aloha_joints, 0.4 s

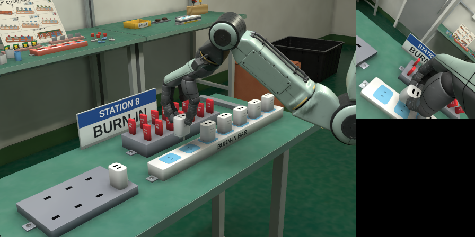R joints -10 4 126 -15 -95 19, 551 51 129, 0 1 -100, 97 -26 0, 24, tips 20 34 148, 31 77 150, 8 77 150, -13 52 67. Torso joints 677. Camera 119 976 540, 40 -84 -38, -91 -42 -3
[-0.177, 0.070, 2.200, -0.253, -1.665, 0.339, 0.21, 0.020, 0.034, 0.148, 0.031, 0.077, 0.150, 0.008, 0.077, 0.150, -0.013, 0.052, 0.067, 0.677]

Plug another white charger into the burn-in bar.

[-0.161, 0.008, 2.196, -0.290, -1.612, 0.392, 0.08, 0.023, 0.065, 0.137, 0.029, 0.061, 0.145, 0.007, 0.061, 0.143, -0.013, 0.052, 0.068, 0.677]
